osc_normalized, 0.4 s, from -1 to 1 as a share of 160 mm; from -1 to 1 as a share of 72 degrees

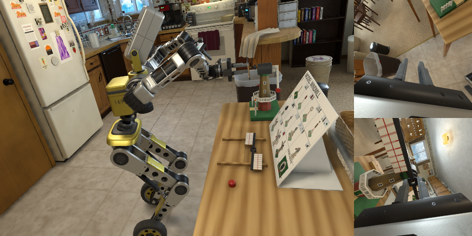R 587 -18 248, 98 -22 2, -4 -10 99, 23. L 431 300 235, 65 0 -76, -63 -56 -53, 28. Base. Camera 291 -1251 624, -7 90 -43, 99 0 -16

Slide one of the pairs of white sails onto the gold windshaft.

[0.056, -0.015, -0.001, 0.000, 0.000, 0.000, 0.79, 0.000, 0.000, 0.000, 0.000, 0.000, 0.000, 0.50, 0.000, 0.000, 0.000]
